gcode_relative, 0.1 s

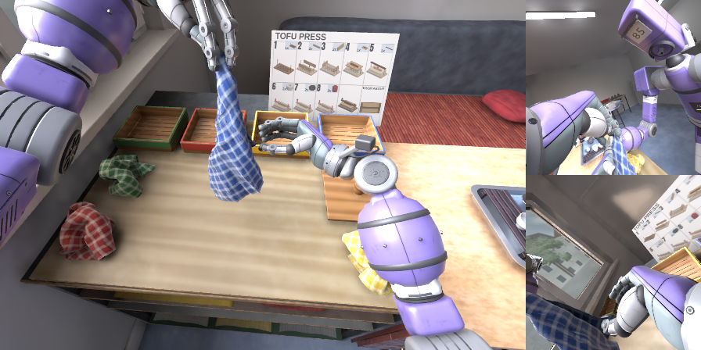R 538 -5 225, 0 100 -8, 100 0 -1, 40, tips 15 20 124, 21 74 125, 4 74 125, -13 74 122. L 491 66 401, -47 -39 -79, 28 78 -55, 0, tips 10 -57 121, 21 -47 124, 4 -59 130, -13 -47 122. Base. Head 0 50. Camera 172 0 539, 64 0 -77, 0 -100 0

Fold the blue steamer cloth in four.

T1 G91 G1 X-0.1 Y6.3 Z-0.1 A0.0 B0.0 C0.0 S39.5
T2 G91 G1 X0.0 Y0.0 Z0.0 A0.0 B0.0 C0.0 S0.4
